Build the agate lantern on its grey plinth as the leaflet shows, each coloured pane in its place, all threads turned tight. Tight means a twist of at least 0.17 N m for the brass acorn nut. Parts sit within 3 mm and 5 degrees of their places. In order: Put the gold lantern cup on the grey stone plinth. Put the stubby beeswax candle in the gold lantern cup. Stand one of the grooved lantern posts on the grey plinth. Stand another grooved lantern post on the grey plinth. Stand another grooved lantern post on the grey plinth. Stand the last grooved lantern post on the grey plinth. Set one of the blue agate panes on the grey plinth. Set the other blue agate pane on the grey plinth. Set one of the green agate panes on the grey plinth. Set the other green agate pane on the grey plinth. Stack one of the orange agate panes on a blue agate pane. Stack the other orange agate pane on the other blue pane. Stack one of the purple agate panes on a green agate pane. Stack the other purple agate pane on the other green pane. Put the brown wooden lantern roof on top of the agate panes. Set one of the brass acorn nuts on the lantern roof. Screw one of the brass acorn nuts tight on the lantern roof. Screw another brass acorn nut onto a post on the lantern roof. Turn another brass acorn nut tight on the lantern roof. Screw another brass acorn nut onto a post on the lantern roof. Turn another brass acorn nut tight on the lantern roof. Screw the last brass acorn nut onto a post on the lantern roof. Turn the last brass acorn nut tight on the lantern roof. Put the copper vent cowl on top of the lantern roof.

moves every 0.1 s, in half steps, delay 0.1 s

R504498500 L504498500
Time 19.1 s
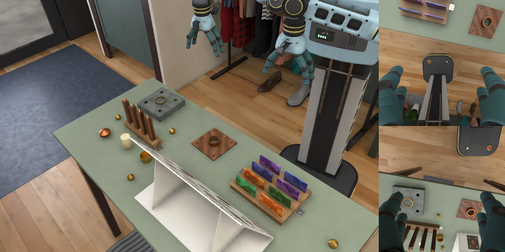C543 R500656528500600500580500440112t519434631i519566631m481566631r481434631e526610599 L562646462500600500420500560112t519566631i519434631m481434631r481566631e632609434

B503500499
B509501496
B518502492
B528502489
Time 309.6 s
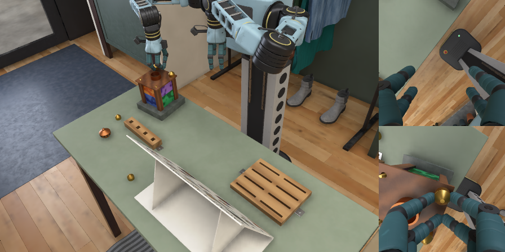C543 R451683545502600499535500594018t518484631i519518631m481506627r481494627e431634619 L511662515500600500517500599079t519548631i519452631m481452631r481548631e547620450

R504498524500368500500t500497500i500503500m500503500r500497500
R500498526500348500500t500496500i500504500m500504500r500496500
R494498524500342500500e506494521
R490500521500340500500i500501499
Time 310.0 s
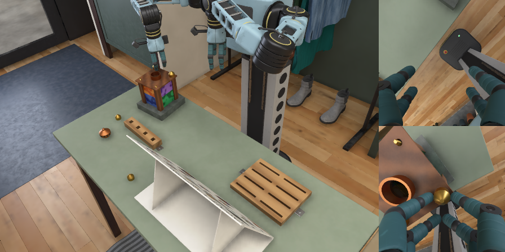C543 R451683549502600501457500590026t518479631i519522631m481510627r481490627e432634622 L511662516500600500517500599079t519548631i519452631m481452631r481548631e547620450

R484500517500340500500i500499500m500507502r500493502
R483498515500340500500i500499500m500509503r500491503
R479498508500340500500m500509503r500491503
R478498504500340502500m500507502
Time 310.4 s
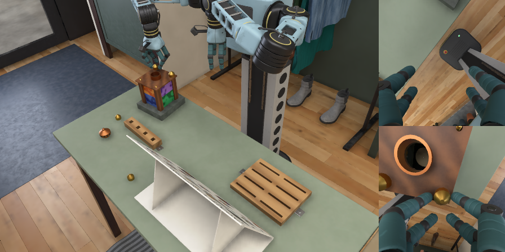C543 R448683551501600502406500534027t518479631i519521631m481516629r481484629e433634624 L511662515500600500517500599079t519548631i519452631m481452631r481548631e547620450

R478500498500340502500r500496501
R480500494500338500500e499494494
R483500488500338500500
R485500483500340500500
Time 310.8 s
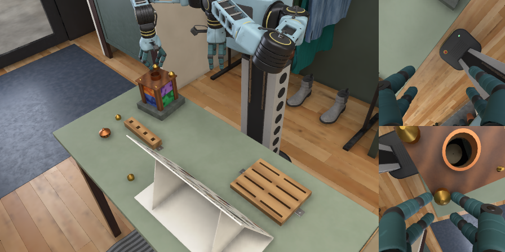C543 R444683550499600501414500448026t518479631i519521631m481521631r481479631e433634625 L511662515500600500517500599079t519548631i519452631m481452631r481548631e547620450

R490500481500344500500
R494498481500358502500
R497498486500398502500
hold
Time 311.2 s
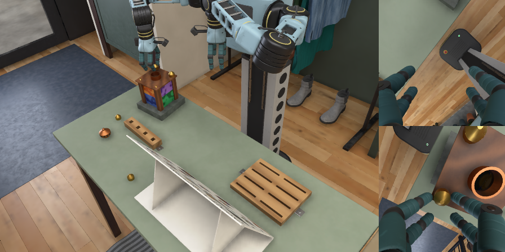C543 R442683547499600500481500402026t518479631i519521631m481521631r481479631e433634623 L511662515500600500517500599079t519548631i519452631m481452631r481548631e547620450

R502498496500476500500
hold
hold
hold
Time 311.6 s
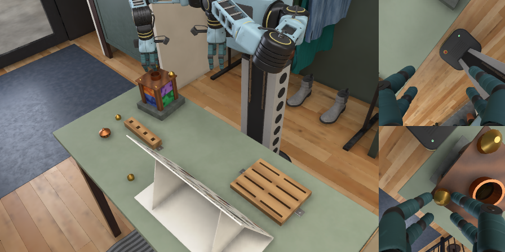C543 R442683547499600500498500400026t518479631i519521631m481521631r481479631e432634622 L511662515500600500517500599079t519548631i519452631m481452631r481548631e547620450

R502500500
Rt500505500i500496500m500496500r500504500
hold
Ri500496500m500496500
Rt500499500i500501500m500496500r500504500
Rt500503499i500496499m500497499r500503499
Rt500509497i500487496m500490496r500510496
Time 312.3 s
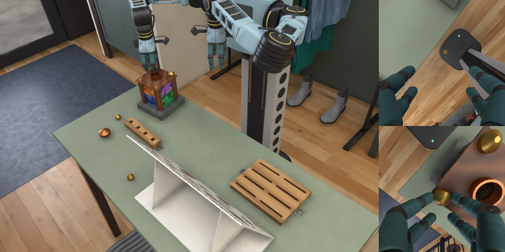C543 R442683547499600500498500400023t518481631i519520631m481516631r481484631e432634622 L511662515500600500517500599079t519548631i519452631m481452631r481548631e547620450

Rt500514495i500480492m500483493r500516493
Rt500514494i500479491m500483492r500517492
R502498500500508500500t500514495i500478491m500488495r500512495
R503498508500548500500
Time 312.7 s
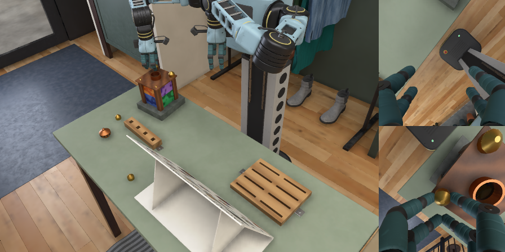C543 R442683547499600500497500400018t518484630i519518631m481506627r481494626e432634622 L511662515500600500517500599079t519548631i519452631m481452631r481548631e547620450

R507498515500596500500
R510498519500632500500
R514498519500650500500e505496514
R519498518500656500500e505494512
